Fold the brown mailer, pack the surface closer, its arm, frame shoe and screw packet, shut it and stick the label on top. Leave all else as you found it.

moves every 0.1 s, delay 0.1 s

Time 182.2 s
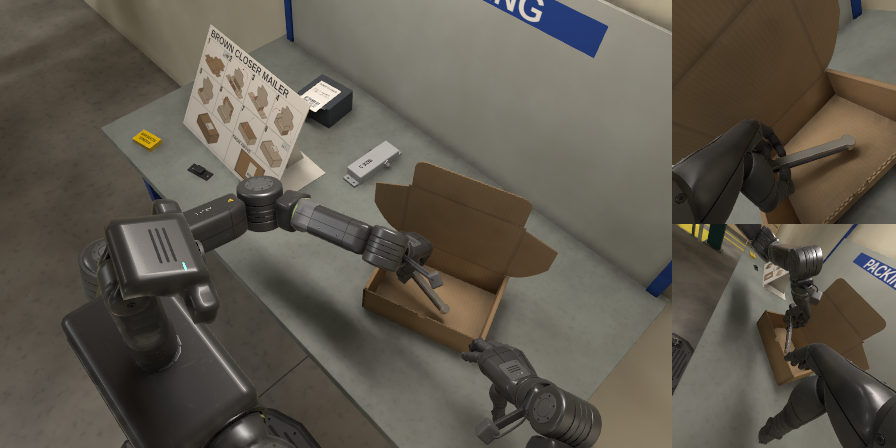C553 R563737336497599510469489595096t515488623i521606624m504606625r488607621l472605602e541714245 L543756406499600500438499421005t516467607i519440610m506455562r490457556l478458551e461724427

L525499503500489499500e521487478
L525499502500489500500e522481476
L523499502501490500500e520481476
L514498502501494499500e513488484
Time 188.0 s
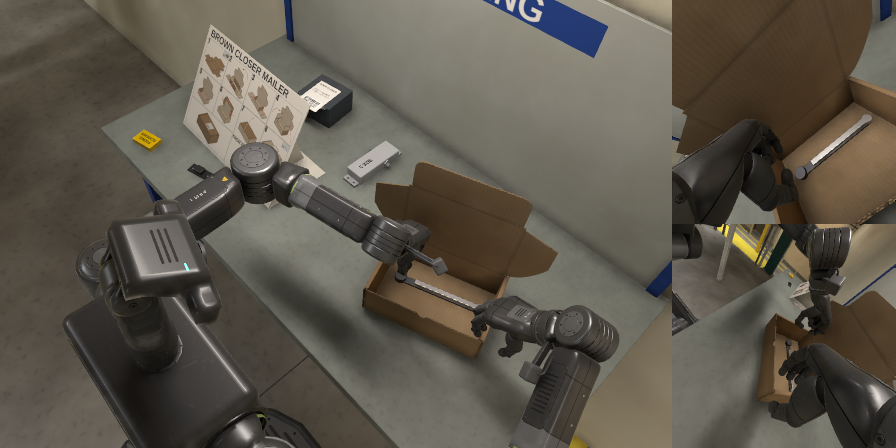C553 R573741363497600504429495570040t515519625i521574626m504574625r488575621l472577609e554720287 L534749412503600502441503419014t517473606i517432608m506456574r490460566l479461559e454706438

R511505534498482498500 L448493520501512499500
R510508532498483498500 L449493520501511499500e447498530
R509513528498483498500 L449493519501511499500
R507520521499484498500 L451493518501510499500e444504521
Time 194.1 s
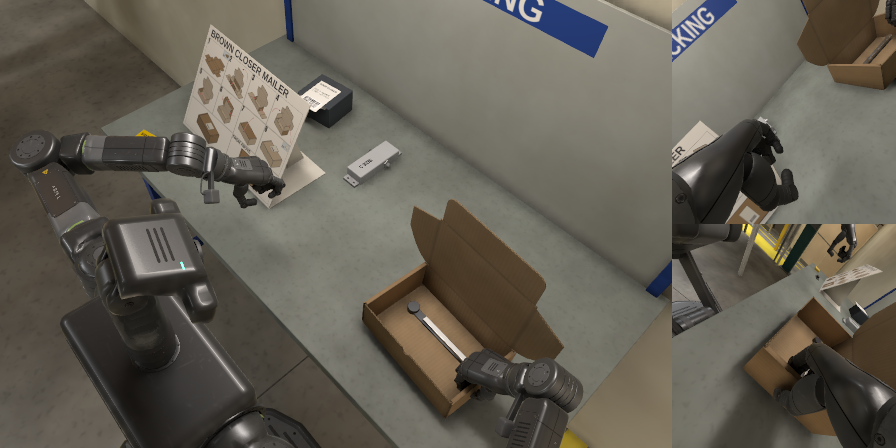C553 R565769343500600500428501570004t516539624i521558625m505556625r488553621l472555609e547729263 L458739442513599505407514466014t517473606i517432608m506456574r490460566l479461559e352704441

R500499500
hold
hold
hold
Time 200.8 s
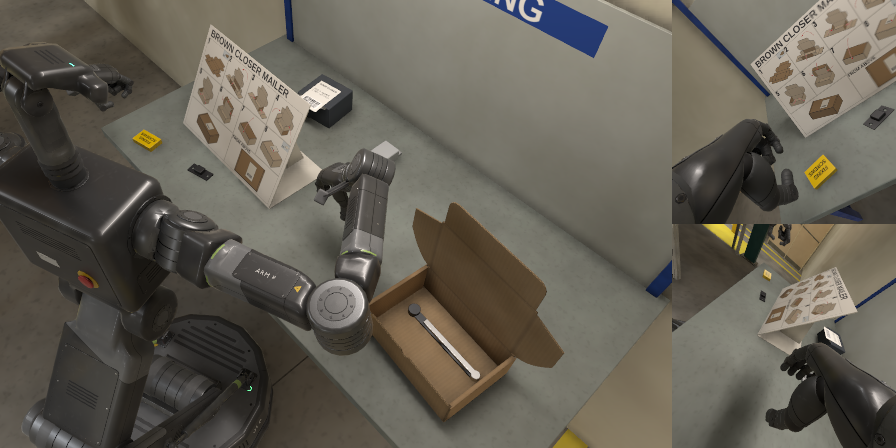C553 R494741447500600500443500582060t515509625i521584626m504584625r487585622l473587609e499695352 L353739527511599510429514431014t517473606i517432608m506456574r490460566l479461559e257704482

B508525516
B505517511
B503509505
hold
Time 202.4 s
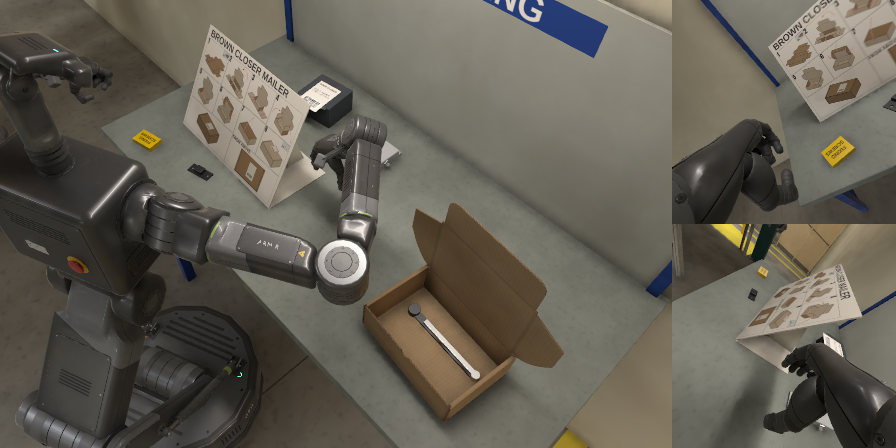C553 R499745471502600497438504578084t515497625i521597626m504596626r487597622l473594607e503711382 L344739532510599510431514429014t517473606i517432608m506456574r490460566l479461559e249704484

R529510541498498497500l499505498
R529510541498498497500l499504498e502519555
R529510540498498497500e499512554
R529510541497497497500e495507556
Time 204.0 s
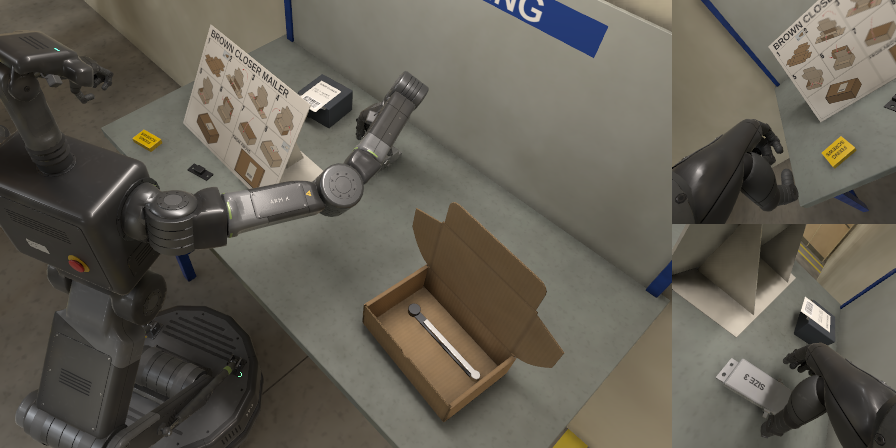C553 R524761506510599489433514573090t515494625i521600626m504599625r487600622l472597606e499721431 L344739532510599510431514429014t517473606i517432608m506456574r490460566l479461559e249705484

R498535498
R499528499
R499518500
R500508499
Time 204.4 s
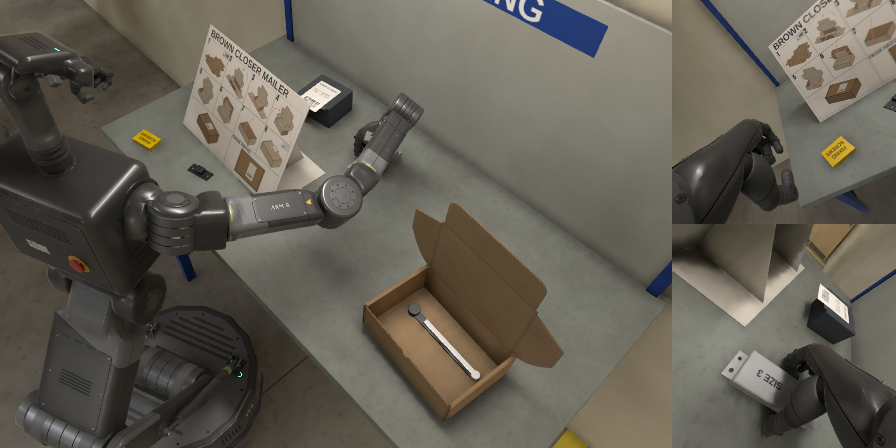C553 R523773505509599490433514573090t515494625i521600626m504599625r487600622l472597606e498726430 L344739532510599510431514429014t517473606i517432608m506456574r490460566l479461559e249705484

R500502499
hold
hold
Rt500504500i500497500m500495500r500496500l500495502
hold
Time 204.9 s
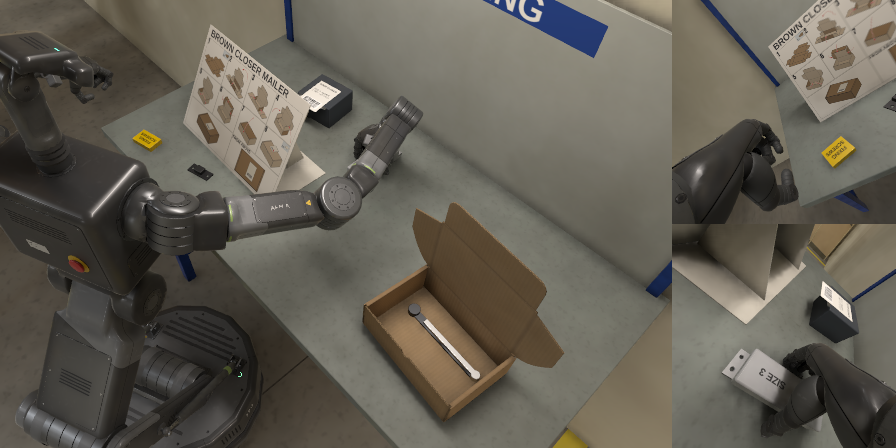C553 R523774505509599490433514573089t515495625i521599626m504598625r487599622l472596607e498727430 L344739532510599510431514429014t517473606i517432608m506456574r490460566l479461559e249705484

Rr500496500l500495502
Rt500503500i500498500m500495500r500496500l500494501
Rt500503500i500497500m500495500r500496500l500496500
Rt500503500m500495500r500496500
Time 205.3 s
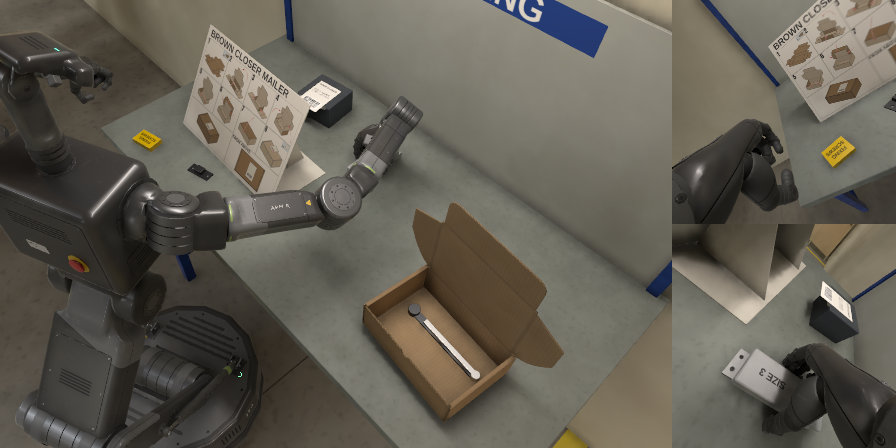C553 R523774505509599490433514573078t515500625i521595626m504591625r487594622l473584610e498727430 L344739532510599510431514429014t517473606i517432608m506456574r490460566l479461559e249705484

Rt500503500m500495500r500495500l499502499
Rt500503500i500498500m500495500r500495500l499503498
Rm500495500r500501500l499503498
Rt500503500m500495500r500501500l499508498
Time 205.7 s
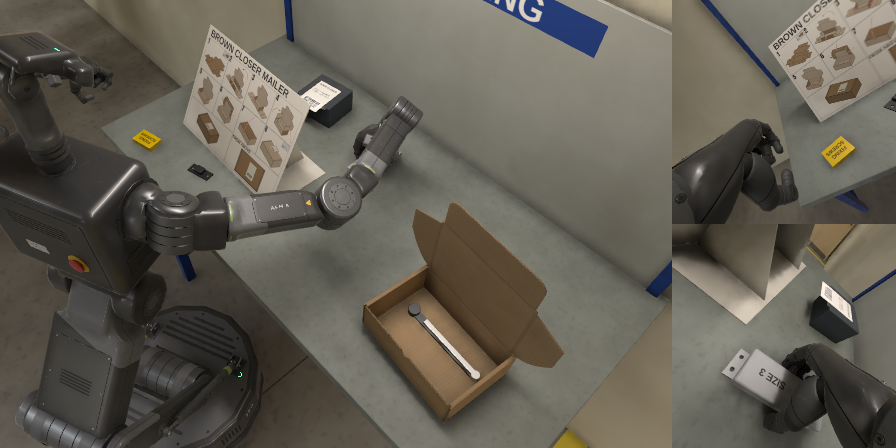C553 R523774505509599490433514573070t515503625i521592626m504585626r487591622l474583611e498727430 L344739532510599510431514429014t517473606i517432608m506456574r490460566l479461559e249705484

Ri500498500m500495500
Rt500503500m500495500
Rt500503500m500495500
Ri500498500m500495500
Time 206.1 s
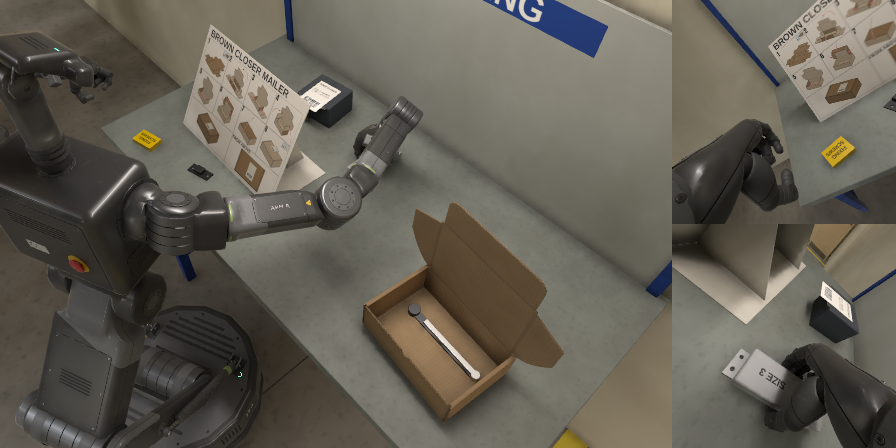C553 R523774505509599490433514573063t515507625i521590626m504579626r487592622l472590609e498727430 L344739532510599510431514429014t517473606i517432608m506456574r490460566l479461559e249705484

Rt500503500m500500499
Ri500498499m500500499
Rt500503500
Rt500503499i500497499
Ri500495500m500500501
Rt500503499i500494500
Rt500504500i500494500
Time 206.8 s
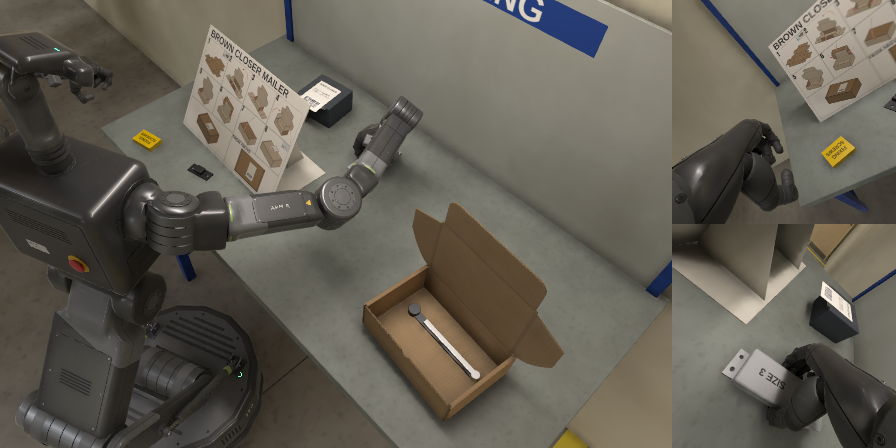C553 R523774505509599490433514573056t515511624i521585625m504581625r487592622l472590609e498727430 L344739532510599510431514429014t517473606i517432608m506456574r490460566l479461559e249705484

Rt500505500i500495500
Rt500499500i500495500m500500499
Ri500499500
Rt501516499i500493500m500494499r500498500l500499500
Rt502533493i500484498m500490498r500496500
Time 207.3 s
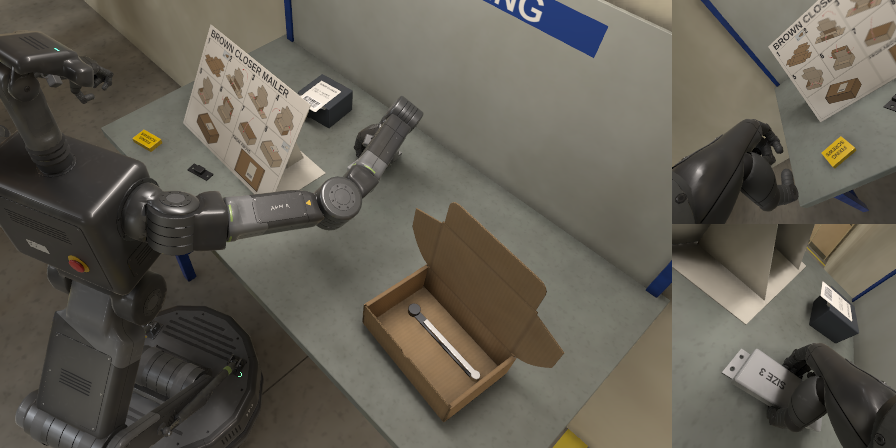C553 R523774505509599490433514573053t515512624i521580625m504581625r487592622l472590609e498727430 L344739532510599510431514429014t517473606i517432608m506456574r490460566l479461559e249705484

Rt504544486i500477495m500487497r501494500l500498501
Rm500487497r501493500l500497501
Rt504543486i499475495m500485497
Rr500493500l500499500
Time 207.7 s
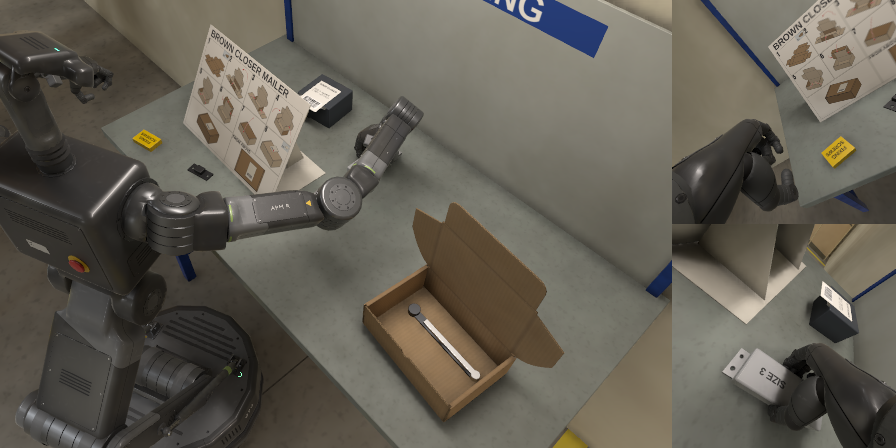C553 R524774505509599490433514573048t515516624i521579625m504579625r488591622l473587610e498727430 L344739532510599510431514429014t517473606i517432608m506456574r490460566l479461559e249705484

Ri499475494
Rt504543485
Rl500499500
R500498500
R500494500
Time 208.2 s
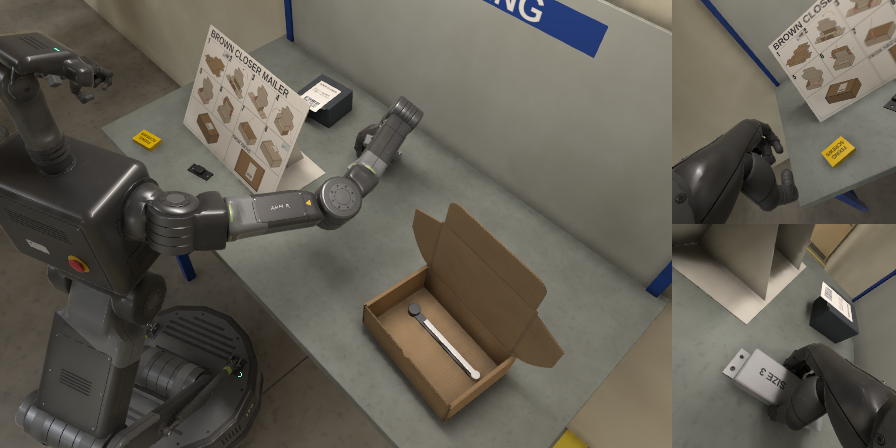C553 R523774505509599490433514573048t515515624i520578625m504579625r487591622l473586610e498726430 L344739532510599510431514429014t517473606i517432608m506456574r490460566l479461559e249705484

R499490500
R499485500
R499479500
R499464500
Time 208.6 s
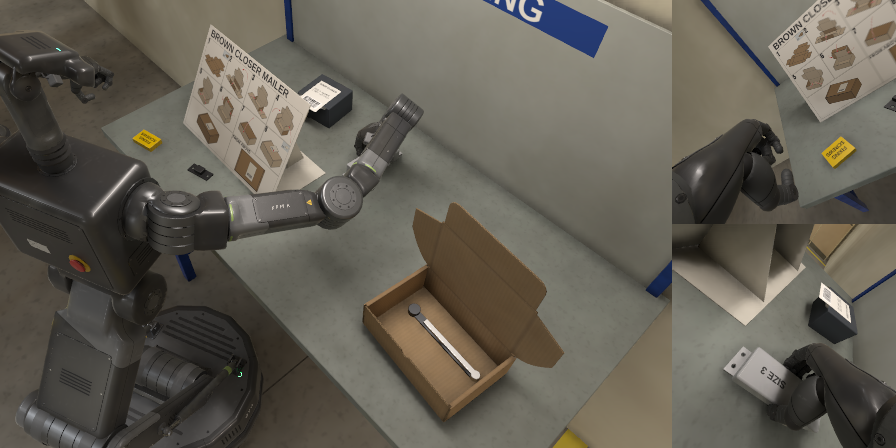C553 R524771505509599489433514573048t516516624i520579625m504579626r487590622l473586610e498725430 L344739532510599510431514429014t517473606i517432608m506456574r490460566l479461559e249705484

R499446500
R499436500e503471505
R498441499t501542485l500499500e502472507
R499462499e500481505
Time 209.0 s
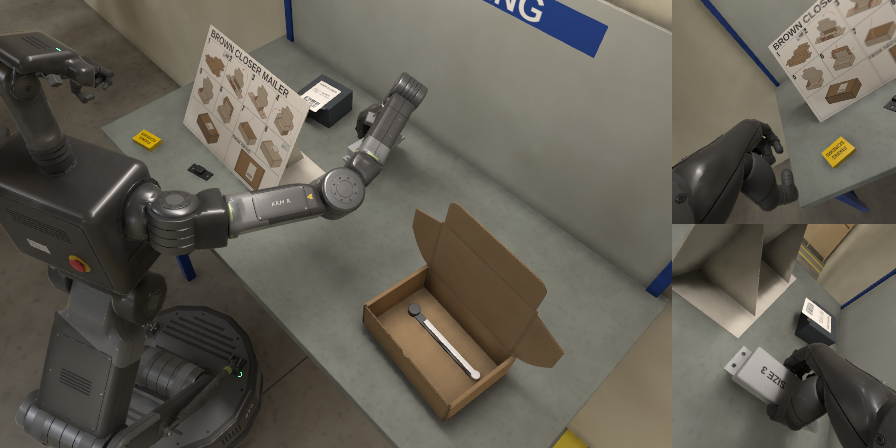C553 R524751506509599490433514573048t517516624i520579625m504579626r487590622l473586610e499715432 L344739532510599510431514429014t517473606i517432608m506456574r490460566l479461559e248704484

hold
hold
hold
hold
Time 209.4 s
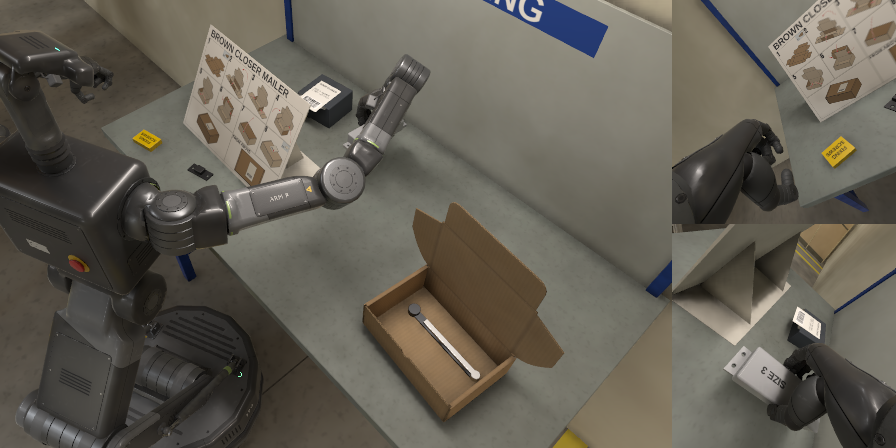C553 R524745506509599489433514573048t516516624i520579625m503579626r487590622l473585610e499714433 L344739532510599510431514429014t517473606i517432608m506456574r490460566l479461559e249704484

hold
R498495499
R498495498
Rt500542485m501485495l500499500
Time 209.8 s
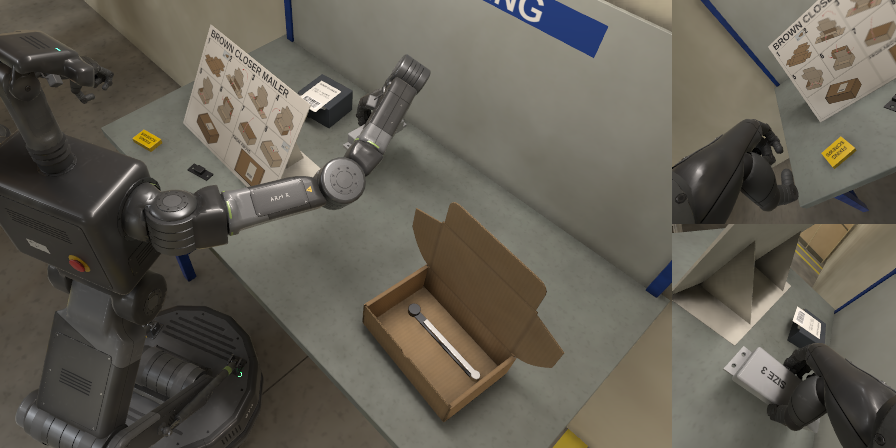C553 R524745505509599490433514573048t516516624i520579625m503579626r487590622l473585610e499714432 L344739532510599510431514429014t517473606i517432608m506456574r490460566l479461559e248704484

hold
hold
R489496484500503500500
R479496468500507500500
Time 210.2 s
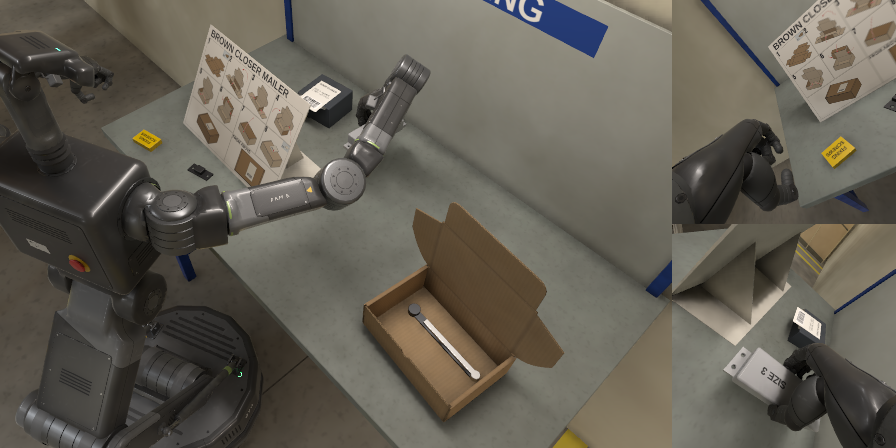C553 R523745505509599490433514573048t515516624i520579625m504579626r487591622l473584610e501715429 L344739532510599510431514429014t517473606i517432608m506456574r490460566l479461559e248704484

R474497455500509499500
R471496451501510500500
R470496450501511500500
R469497451500511501500
